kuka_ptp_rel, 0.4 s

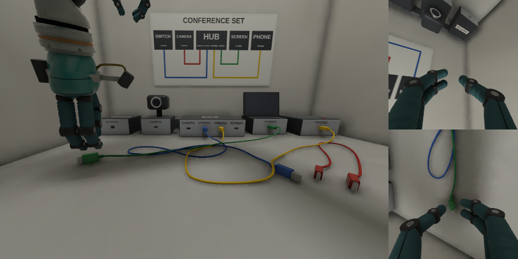R joints 134 32 -96 98 91 -69 -87, 494 74 915, 31 4 -95, -95 -2 -31, 26, tips 0 -22 146, 12 21 147, -12 21 147. L joints 145 31 -77 59 67 -90 -24, 677 -3 1246, 77 15 -62, -18 98 1, 20, tips 0 19 146, 12 -18 147, -12 -18 147. Torso joints 402. Base. Head -20 12. Camera 186 -32 983, 92 -34 -21, -34 -94 0

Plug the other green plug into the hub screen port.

R: PTP_REL {A1 -0.74, A2 -1.62, A3 -0.91, A4 -0.15, A5 -2.30, A6 0.54, A7 -2.97}
R: GRIP(25.7)
L: PTP_REL {A1 -0.02, A2 0.10, A3 0.01, A4 0.14, A5 0.01, A6 -0.01, A7 0.05}
L: GRIP(20.4)
